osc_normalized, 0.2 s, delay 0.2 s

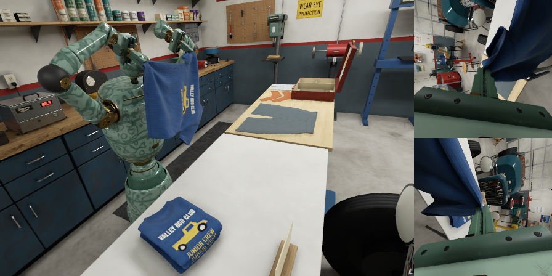R 383 -189 546, 85 0 -53, 53 0 85, 3. L 382 167 547, 83 -1 -56, -56 1 -83, 3. Base. Camera 1033 -832 631, -46 77 -45, 88 48 -8

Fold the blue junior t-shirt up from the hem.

[0.000, 0.000, 0.000, 0.000, 0.000, 0.000, 1.00, 0.000, 0.000, 0.000, 0.000, 0.000, 0.000, 1.00, 0.000, 0.000, 0.000]
